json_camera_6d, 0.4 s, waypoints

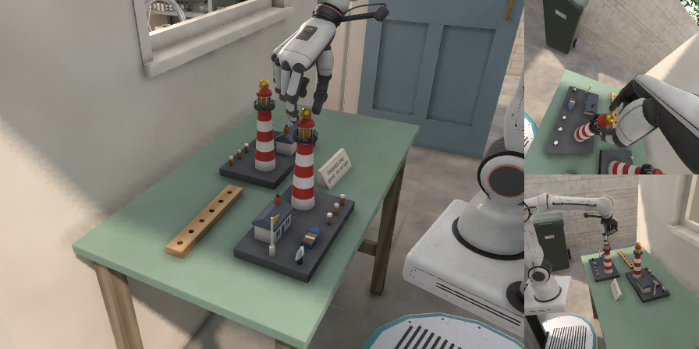R 98 -144 988, 2 86 51, -74 35 -57, 29, tips 22 32 177, 21 101 178, 9 62 105, -14 57 94, -30 56 85. Base. Camera 666, -2 -86 -51
{"arm": {"position": [0.098, -0.144, 0.988], "rotation": [0.671, 0.365, -0.645, -0.741, 0.354, -0.571], "gripper": 0.029, "thumb": [0.022, 0.032, 0.177], "index": [0.021, 0.101, 0.178], "middle": [0.009, 0.062, 0.105], "ring": [-0.014, 0.057, 0.094], "little": [-0.030, 0.056, 0.085]}, "base": [0.000, 0.000, 0.000]}

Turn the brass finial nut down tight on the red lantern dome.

{"arm": {"position": [0.099, -0.145, 0.989], "rotation": [0.672, 0.372, -0.641, -0.741, 0.356, -0.570], "gripper": 0.000, "thumb": [0.021, 0.050, 0.177], "index": [0.022, 0.084, 0.178], "middle": [0.009, 0.062, 0.106], "ring": [-0.014, 0.057, 0.094], "little": [-0.031, 0.056, 0.084]}, "base": [0.000, 0.000, 0.000]}
